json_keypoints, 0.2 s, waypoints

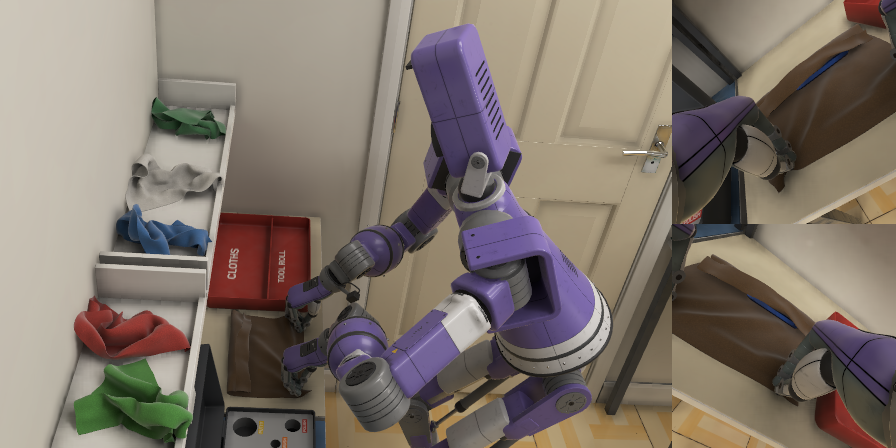R 411 -75 15, 0 0 -100, 100 1 0, 0, tips 13 44 124, 20 51 126, 5 49 125, -13 47 122. L 414 97 15, 0 -1 -100, -100 -1 0, 0, tips 15 -44 124, 22 -51 126, 5 -47 125, -12 -47 122. Base. Camera 472 1266 1305, -7 -80 -59, -100 1 9
{"right": {"points": [410.8, -75.7, 135.0, 401.0, -75.4, 15.0, 421.0, -75.3, 15.0], "thumb": [13.2, 44.2, 124.2], "index": [20.0, 50.6, 125.5], "middle": [4.6, 49.3, 125.0], "ring": [-12.7, 46.6, 121.8]}, "left": {"points": [413.3, 98.0, 135.1, 403.8, 97.3, 15.1, 423.8, 97.5, 15.2], "thumb": [15.2, -44.1, 123.8], "index": [21.7, -51.2, 125.9], "middle": [4.6, -46.7, 124.6], "ring": [-12.3, -47.3, 121.6]}, "base": [0.0, 0.0, 0.000]}

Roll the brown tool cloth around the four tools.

{"right": {"points": [412.4, -76.2, 138.7, 402.1, -76.2, 18.7, 422.1, -76.1, 18.6], "thumb": [17.2, 61.2, 117.6], "index": [19.5, 38.6, 120.5], "middle": [4.9, 45.0, 122.9]}, "left": {"points": [414.4, 98.3, 138.1, 404.5, 97.9, 18.1, 424.5, 98.1, 18.2], "thumb": [16.7, -59.9, 116.9], "index": [20.1, -40.1, 121.4], "middle": [4.8, -43.1, 122.8], "ring": [-12.3, -47.2, 121.6]}, "base": [0.2, 0.7, 0.001]}
